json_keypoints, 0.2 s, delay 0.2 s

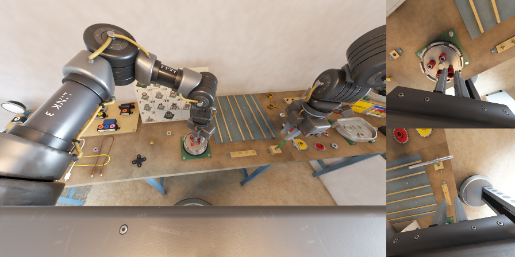R 382 -347 242, 0 0 -100, -99 -11 0, 18. L 441 -33 113, 0 0 -100, -61 -79 0, 17. Base. Head 0 54. Camera 123 0 639, 58 0 -81, 0 -100 0
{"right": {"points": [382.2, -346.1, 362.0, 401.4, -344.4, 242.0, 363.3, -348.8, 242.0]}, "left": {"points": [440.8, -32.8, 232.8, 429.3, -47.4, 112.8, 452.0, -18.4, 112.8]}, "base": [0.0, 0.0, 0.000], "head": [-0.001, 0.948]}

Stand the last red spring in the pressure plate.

{"right": {"points": [382.3, -346.1, 361.9, 401.6, -344.4, 241.9, 363.4, -348.8, 241.9]}, "left": {"points": [440.8, -33.2, 214.0, 431.6, -44.9, 94.0, 449.8, -21.6, 94.0]}}
